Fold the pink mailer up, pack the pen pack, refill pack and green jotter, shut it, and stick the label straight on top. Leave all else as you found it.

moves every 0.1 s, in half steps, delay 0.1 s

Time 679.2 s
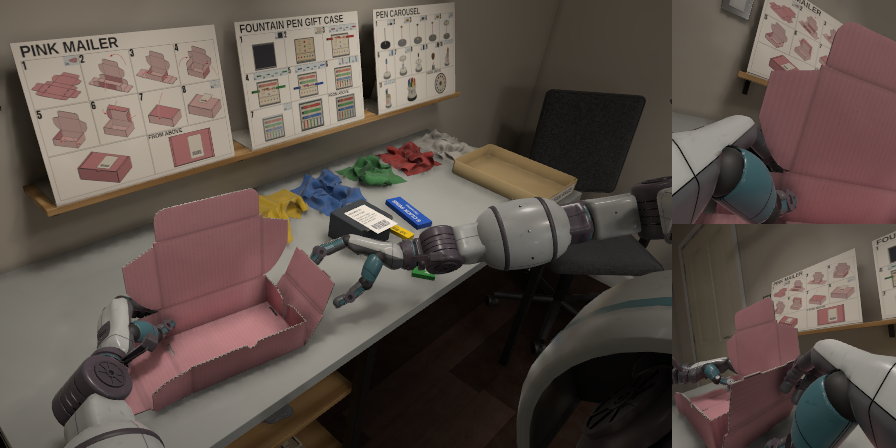C532 R512671466435560453424453545059t521520653i530601654m506596654e674615478 L438680440545555570570527433000t523453652i532433654m508438653e489663287

R494498491526476512500i500497500
R491498492524476511500i500498500e467472520 Lm501513492
R489498494524476511500 Lm502511494
R486496497524476511500
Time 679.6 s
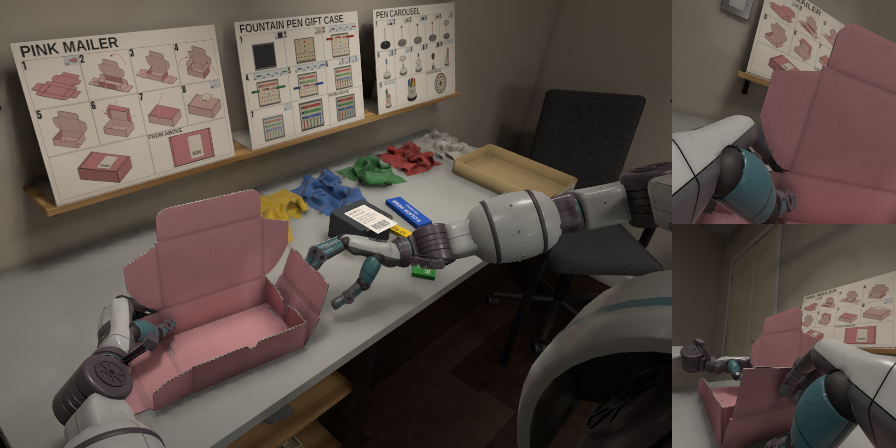C532 R511670464437564455424438518056t521520653i529596654m506596654e667609482 L438680440545556570570527433000t523453652i532433654m505438653e489662287

R486498499525476509500i501500500 Lm502512493
R485498501525476509500
R484500499525476509500i501501500
R482500498523476509500
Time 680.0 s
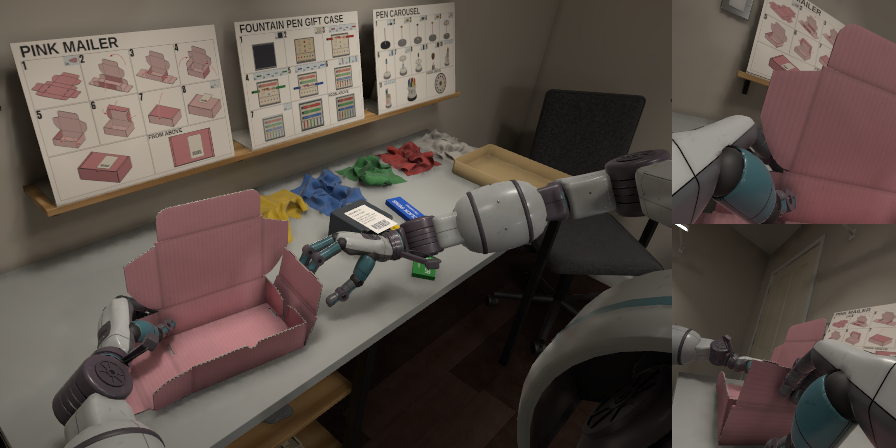C532 R508669464439567457428431495055t521520653i530595654m506596654e661607485 L438680440545556570570527433000t523453652i532433654m505438653e489662287

R478498497522474511500 Lt498476491m501514492
R471496492524474511500i500502501
R461494484524474511500i499501500 Lm500515491
R464494484517480508500 Lm497517489
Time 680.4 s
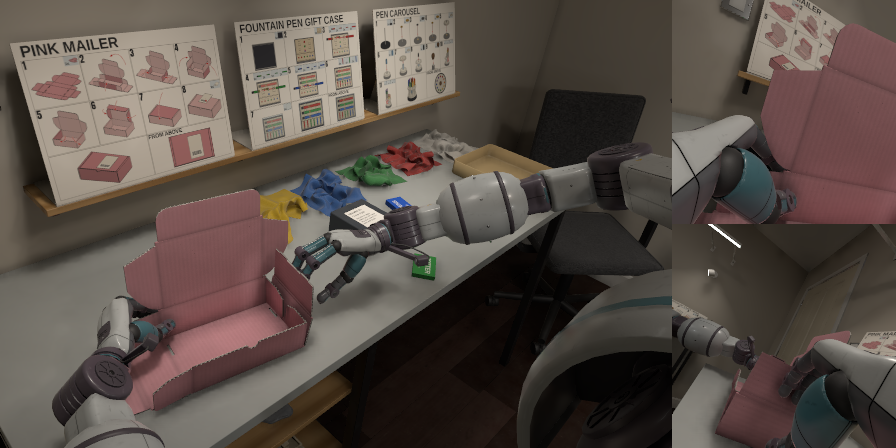C532 R504669462441569458437428469056t521520653i531596655m506596654e652605487 L438681440545556570570527434000t524453653i532433654m510438653e489663286

R481496492
R494500499502498500500 Lm501514491
Ri500503500
Ri500504501
